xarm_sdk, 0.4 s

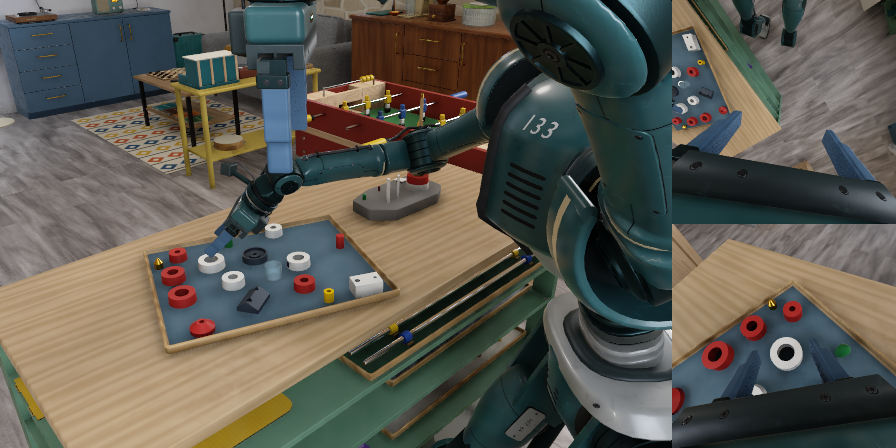R 614 -330 67, 70 -3 -71, -2 -100 2, 66. L 383 163 452, 0 0 -100, 0 100 0, 110. Base. Camera 308 679 622, 6 -89 -45, -100 -6 -1
right.set_servo_cartesian([613.9, -330.0, 67.3, 178.7, -44.6, -0.3])
right.set_gripper_position(511)
left.set_servo_cartesian([383.1, 163.0, 452.2, -180.0, 0.1, -180.0])
left.set_gripper_position(850)
base.move(0.0, 0.0, 0.0)

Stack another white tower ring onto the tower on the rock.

right.set_servo_cartesian([627.9, -329.7, 25.9, 178.6, -44.6, -0.3])
left.set_servo_cartesian([383.2, 162.9, 452.2, -180.0, 0.1, -180.0])
base.move(-0.1, 0.1, 0.0)
